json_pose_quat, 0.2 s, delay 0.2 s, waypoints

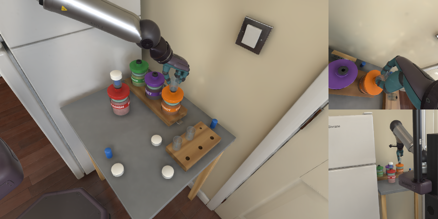R 661 -213 187, 1 -2 -100, 87 -49 2, 20, tips 20 28 124, 17 61 124, 7 65 124, -10 43 56, -22 42 51. Camera 171 -468 630, 58 34 -74, 57 -82 7
{"arm": {"position": [0.661, -0.213, 0.187], "rotation": [0.010, 0.864, 0.503, -0.001], "gripper": 0.020, "thumb": [0.020, 0.028, 0.124], "index": [0.017, 0.061, 0.124], "middle": [0.007, 0.065, 0.124], "ring": [-0.010, 0.043, 0.056], "little": [-0.022, 0.042, 0.051]}}

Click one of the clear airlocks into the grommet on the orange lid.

{"arm": {"position": [0.660, -0.213, 0.181], "rotation": [0.009, 0.864, 0.503, -0.002], "gripper": 0.005, "thumb": [0.022, 0.074, 0.098], "index": [0.019, 0.039, 0.114], "middle": [0.005, 0.042, 0.113], "little": [-0.022, 0.042, 0.052]}}
